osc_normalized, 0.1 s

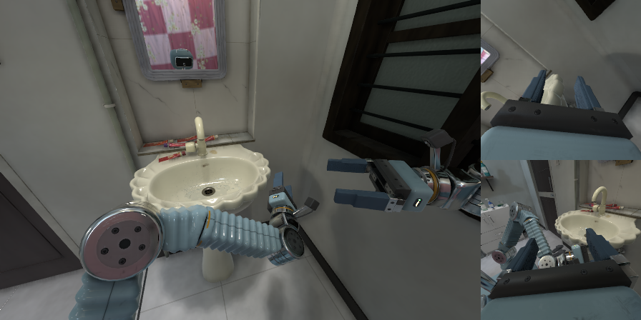R 262 -297 973, 55 83 -11, 83 -55 5, 94. L 447 -297 823, 88 -47 9, -19 -51 -84, 57. Camera 58 -28 1177, 83 -24 -50, -28 -96 0

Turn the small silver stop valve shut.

[-0.003, -0.001, -0.047, 0.000, 0.000, 0.000, -1.00, 0.003, 0.000, -0.049, 0.000, 0.000, 0.000, -0.21]
